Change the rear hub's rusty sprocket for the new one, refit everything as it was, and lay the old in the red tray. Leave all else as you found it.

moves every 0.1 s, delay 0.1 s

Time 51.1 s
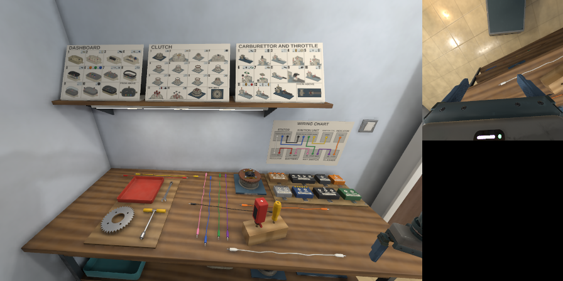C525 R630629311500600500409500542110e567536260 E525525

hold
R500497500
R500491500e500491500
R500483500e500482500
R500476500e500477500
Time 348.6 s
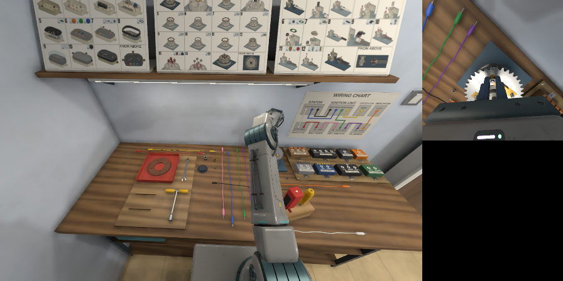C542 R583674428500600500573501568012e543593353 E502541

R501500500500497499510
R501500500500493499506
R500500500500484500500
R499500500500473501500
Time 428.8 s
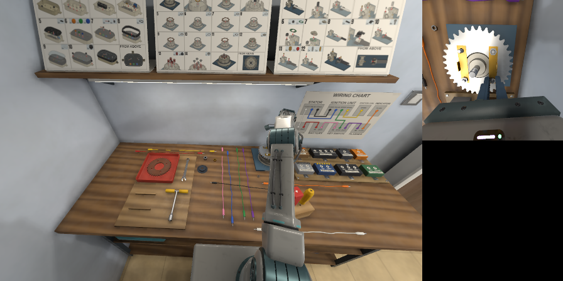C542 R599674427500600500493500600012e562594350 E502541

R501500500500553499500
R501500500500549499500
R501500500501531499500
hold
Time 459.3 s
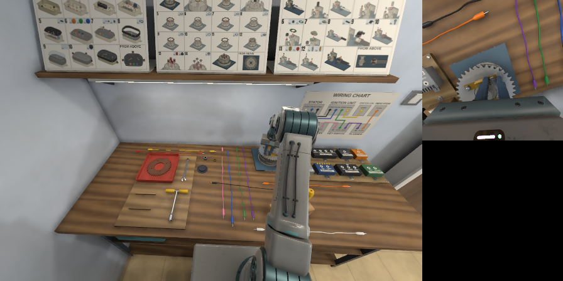C542 R583673412500600500405500533018e561570339 E502541

R500500499500444500500
R500500500500444500500
R500500500500445500500
R500500500499445500500
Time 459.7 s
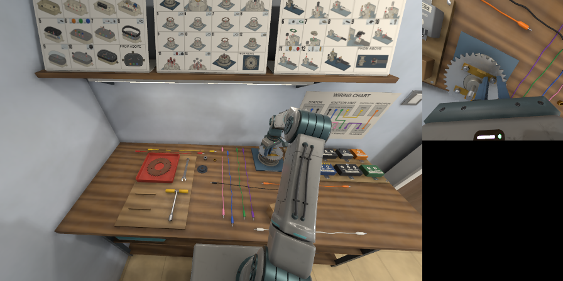C542 R583673412500600500418500443018e568570337 E502541

R500500500499444500500
R500500500500444501500
R500499500500444501500
R500500499500444500500
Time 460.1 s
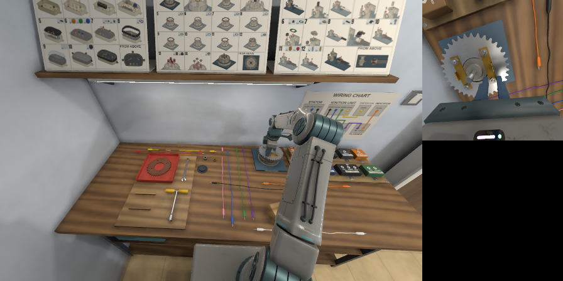C542 R583673412500600500486500401018e574572335 E502541

R500500500500446500500
R500500500500454500500
R500500500500462500500
R500500500500470500500
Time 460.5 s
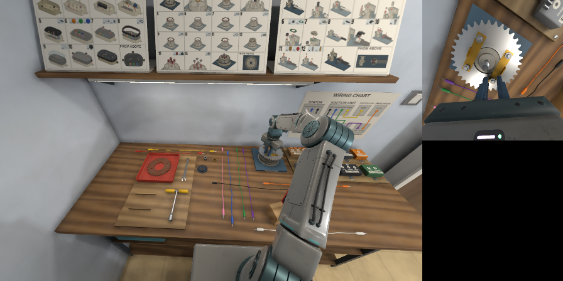C542 R583673412500600500559500419018e580574333 E502541

R500500500500478500482
hold
R499500500500502500500
R499500500500515500500
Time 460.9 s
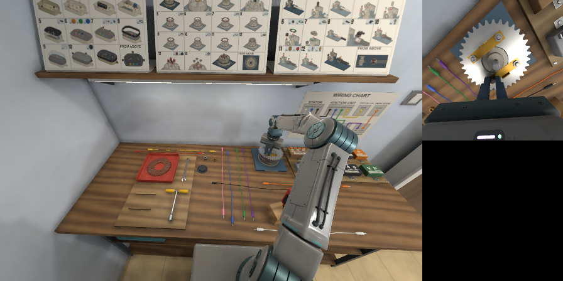C542 R583673412500600500582500443012e583575333 E502541

R499500500500527500500
R499500500500541500500
R500501500500551500500
R500501500500555500500
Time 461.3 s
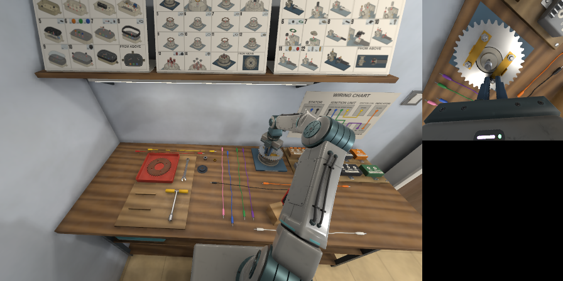C542 R583673412500600500555500416012e580574333 E502541

R500501500500555500500
R500500500500556500500
R499500500500556499500
R499500500500556499500
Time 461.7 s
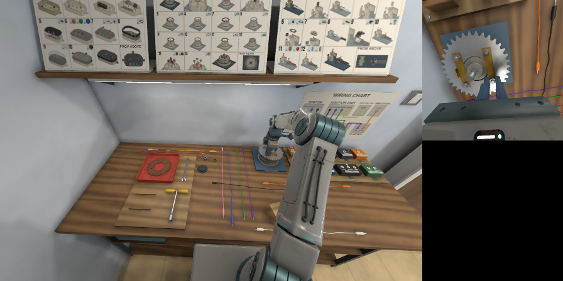C542 R583673412500600500476500403012e573572335 E502541

R500500501500555500500
R500500501500555500500
R500501501500556500500
R500501501501556500500
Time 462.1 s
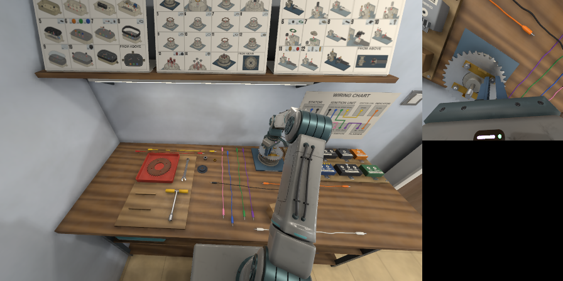C542 R583673412500600500418500443012e566570337 E502541

R500501501501556499500
R500500501500556499500
R500500501500556500500
R500500501500556500500
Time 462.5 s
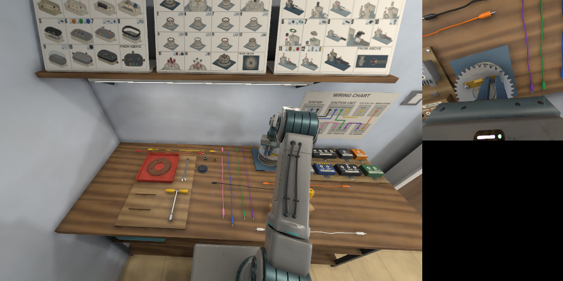C542 R583673412500600500405500532012e559570339 E502541

R500501501500555500500
R500501501501555499500
R500501501501556499500
R500501501500556500500
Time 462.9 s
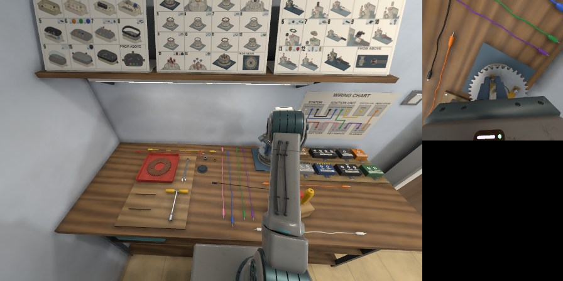C542 R583674412500600500459500591012e553571342 E502541

R500500501500556500500
R500501501500556500500
R501501500500556499500
R501501500500556499500
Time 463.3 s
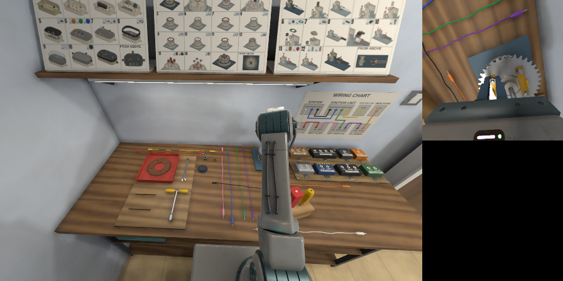C542 R583674412500600500530500595012e546573344 E502541

R500501500500552499500
R500500500500532499500
R500500500500512500500
hold
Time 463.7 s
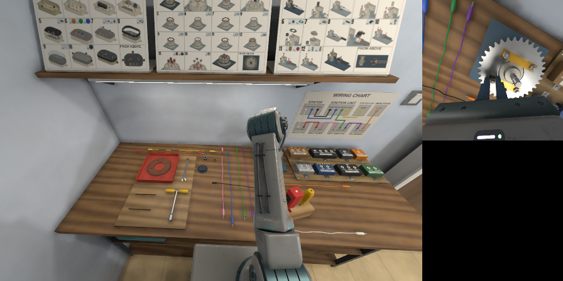C542 R583674412500600500589500545012e541576345 E502541

hold
R500500500500497500510
R500500500500493500506
R500500500501484500500
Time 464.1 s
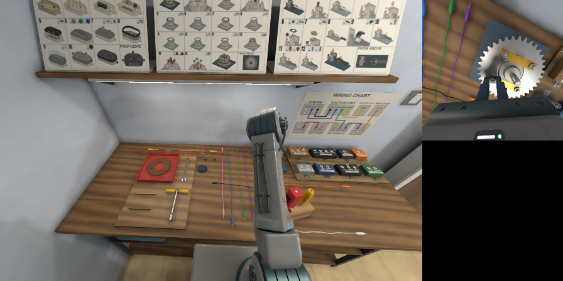C542 R583674412500600500589500545022e541576345 E502541

R501500500501473500500
R501500500500460500500
R500500500499450500500
R500500500500445500500
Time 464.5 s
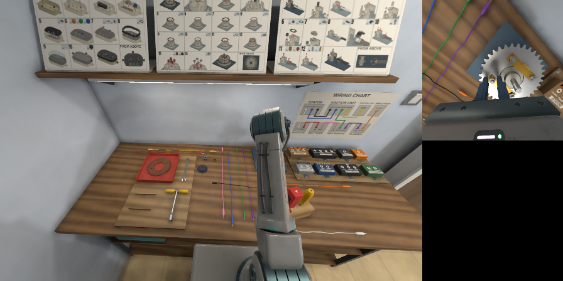C542 R583674412500600500566500575018e544574344 E502541

R500500500500444500500
R500500499500444500500
R500500500500444500500
R500499500500444500500
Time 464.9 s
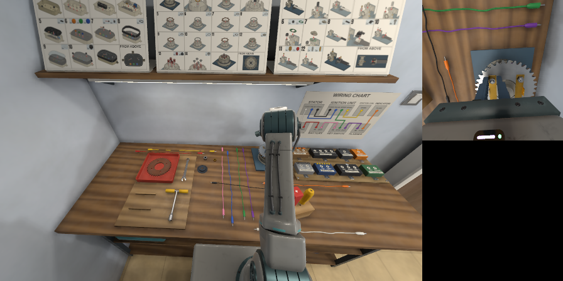C542 R583674412500600500490500599018e550572342 E502541

R500499500500444500500
R500500500499444501500
R500501500499445500500
R500501500500445500500
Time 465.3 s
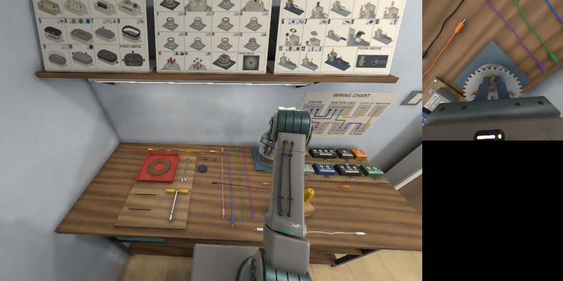C542 R583674412500600500420500559018e557570340 E502541

R500500499500444500500
R500499499500444500500
R500500500500444500500
R500500500499444500500
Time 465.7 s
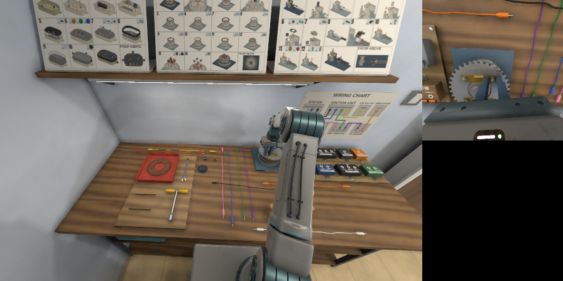C542 R583674412500600500400500491018e564570338 E502541

R500500500499444500500
R500500500500445501500
R500500500500445501500
R500500500500444500500
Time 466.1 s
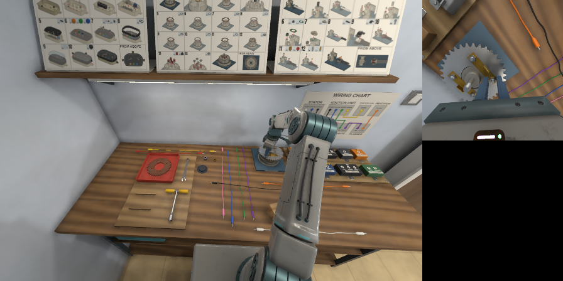C542 R583674412500600500439500421018e571571336 E502541

R500500500500444500500
R500500500500444500500
R500500500500446500500
R500500500500453500500
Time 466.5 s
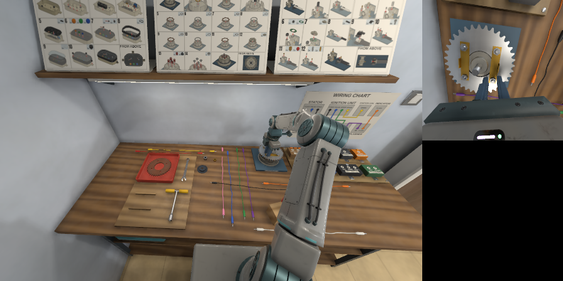C542 R583674412500600500527500404018e578573334 E502541

R500500500500462500500
R500500500500471500500
R500500499500478500482
hold
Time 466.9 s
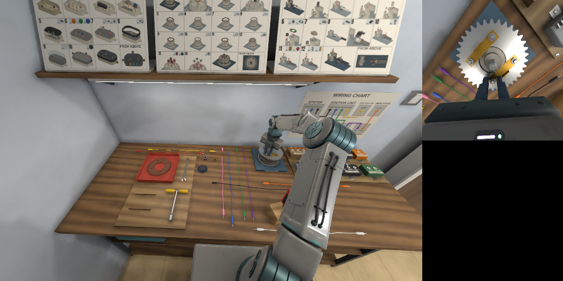C542 R583674412500600500576500435018e582575333 E502541

R500500500500502500500
R500500500500516500500
R500500500500527500500
R500500500500539500500
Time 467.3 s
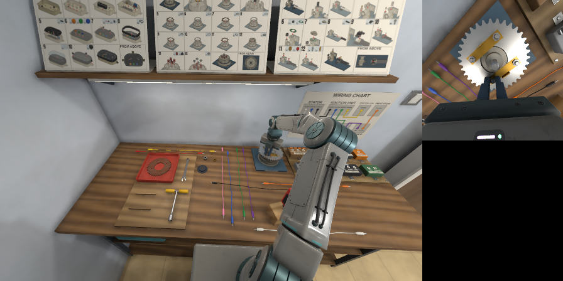C542 R583674412500600500576500435012e582575333 E502541

R500500500500547500500
R500500500500551500500
R500500500500551500500
R500500500500551500500
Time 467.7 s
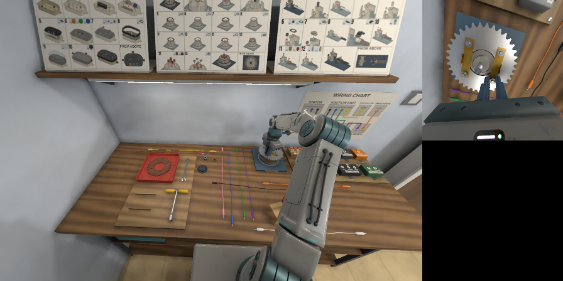C542 R583674412500600500521500402012e577573334 E502541

R500500500500552499500
R500500500500552499500
R500500500500551499500
R500500501500551500500
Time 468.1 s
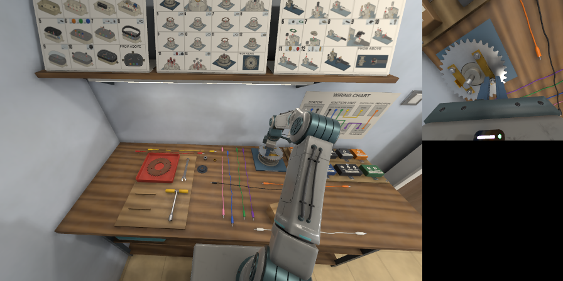C542 R583674412500600500447500415012e571571336 E502541

R500500500500551500500
R500500500500551500500
R500500500500552500500
R500500501500552499500
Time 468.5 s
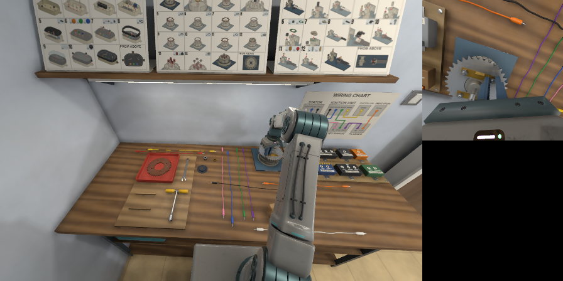C542 R583674412500600500403500474012e565570338 E502541

R500500501500551499500
R500500501500551500500
R500500500501551500500
R500500500501551499500
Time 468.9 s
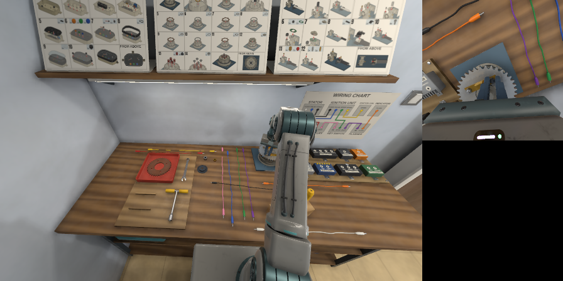C542 R583674412500600500408500540012e558571340 E502541

R500500500500552499500
R500500501500552500500
R500500501500551500500
R500500501500551500500
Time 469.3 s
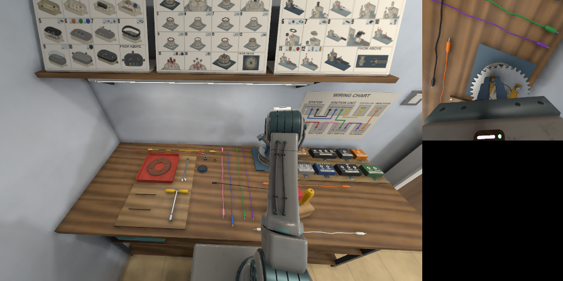C542 R583674412500600500462500592012e552571342 E502541

R500500500500551500500
R500500500500552499500
R500500501500549499500
R500500501500531500500
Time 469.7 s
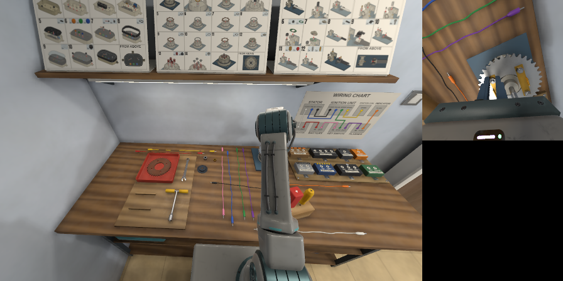C542 R583674412500600500535500594012e546573344 E502541

R501500500500512500500
R501500500
hold
R501500500500500500510
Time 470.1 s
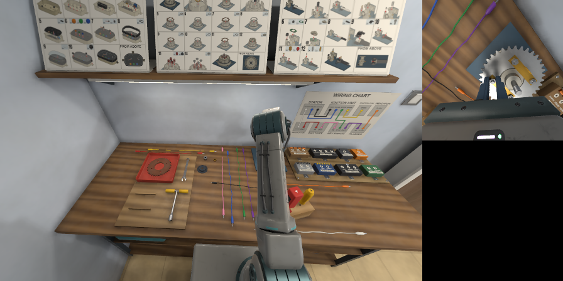C542 R583674412500600500567500575013e544574345 E502541

R501500500501500500506
R500499500
R499492500
R499483500
